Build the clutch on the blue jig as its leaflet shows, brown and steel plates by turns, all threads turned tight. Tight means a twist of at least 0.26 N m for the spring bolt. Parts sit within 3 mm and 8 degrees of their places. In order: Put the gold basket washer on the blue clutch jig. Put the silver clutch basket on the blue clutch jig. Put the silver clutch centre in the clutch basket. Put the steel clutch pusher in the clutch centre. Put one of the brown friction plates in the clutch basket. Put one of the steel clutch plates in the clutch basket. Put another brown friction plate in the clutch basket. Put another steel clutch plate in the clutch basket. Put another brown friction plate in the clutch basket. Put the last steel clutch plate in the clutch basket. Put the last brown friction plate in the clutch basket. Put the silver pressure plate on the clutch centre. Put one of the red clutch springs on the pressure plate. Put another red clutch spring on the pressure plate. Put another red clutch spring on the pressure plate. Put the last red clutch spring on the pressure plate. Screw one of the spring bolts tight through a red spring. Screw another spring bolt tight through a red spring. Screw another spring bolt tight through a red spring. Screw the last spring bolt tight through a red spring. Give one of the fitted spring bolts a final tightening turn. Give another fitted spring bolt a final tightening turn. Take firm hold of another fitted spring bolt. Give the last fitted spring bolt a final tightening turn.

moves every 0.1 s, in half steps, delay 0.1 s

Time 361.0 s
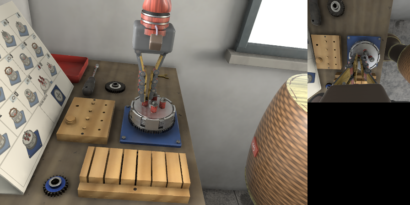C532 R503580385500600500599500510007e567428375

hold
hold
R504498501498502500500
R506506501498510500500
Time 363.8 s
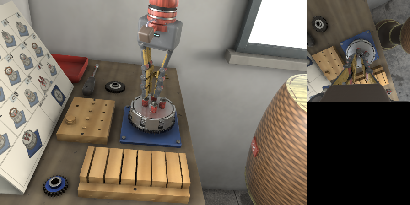C532 R509577385500600500598500480015e573425374

R542500502500442500500
R526508503500464500500
R512518502500484500485
R506514501
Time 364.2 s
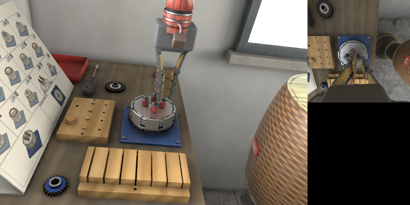C532 R515579385500600500600500508015e575424374

R502504500
R502496500500500500500
hold
hold
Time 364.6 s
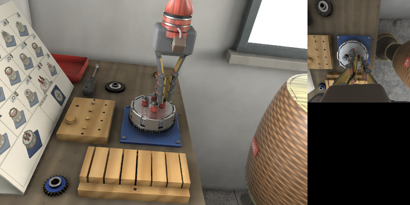C532 R515580385500600500600500509008e574425374

hold
hold
R504498501
R506506501498512500500
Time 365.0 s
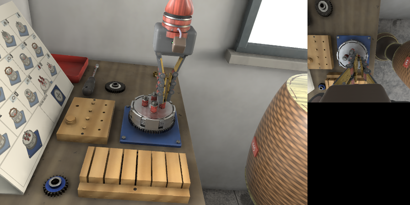C532 R515580385500600500600500508006e574425374

R510516500498526500500
R513524498500540500500
R514530499500552498500
R514532499499558496500
